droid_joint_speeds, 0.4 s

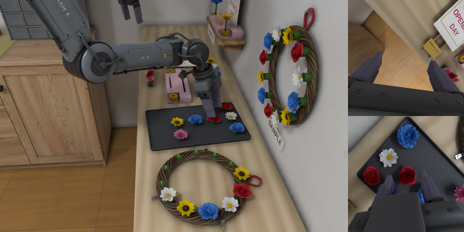R joints 13 2 -25 71 44 -70 31, 517 -233 66, 23 -29 -93, -77 -63 1, 54. L joints 35 64 -54 94 -66 -20 -58, 444 405 176, 14 -7 -99, 27 -96 11, 94. Torso joints 616. Base. Camera 74 -872 644, 32 71 -62, 91 -41 0

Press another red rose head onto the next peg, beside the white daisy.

[0.00, -0.01, 0.02, -0.02, -0.02, 0.02, 0.00, 0.43, 0.00, 0.00, 0.00, 0.00, 0.00, 0.00, 0.00, 0.00, 0.000, 0.000, 0.000, 0.000]
